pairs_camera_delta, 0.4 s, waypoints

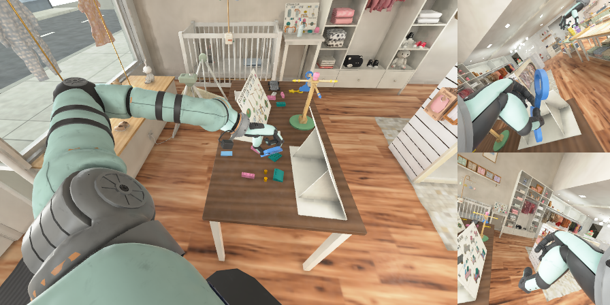R 496 129 287, -6 16 99, 66 -74 16, 22, tips 13 15 90, 14 63 91, 6 36 62. L 128 -1 535, 43 73 53, -90 41 15, 0, tips 14 -28 90, 16 -45 92, 5 -37 56. Base. Head 42 44. Camera 750, -3 -70 -72

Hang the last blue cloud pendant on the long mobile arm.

R: position x=-1 y=+0 z=+0 rotation rx=+0.0 ry=+0.1 rz=-0.1 grip=+1 thumb thumb_x=+0 thumb_y=+0 thumb_z=+0 index index_x=+0 index_y=+0 index_z=+0 middle middle_x=+0 middle_y=+0 middle_z=+0 | L: position x=-1 y=+0 z=+0 rotation rx=+0.0 ry=+0.1 rz=-0.1 grip=-1 thumb thumb_x=+1 thumb_y=-4 thumb_z=-1 index index_x=+0 index_y=+3 index_z=-1 middle middle_x=+0 middle_y=+0 middle_z=+0 | base forward=+59 left=-62 turn_left=+5.7 | head pan=-0.1 tilt=+0.0
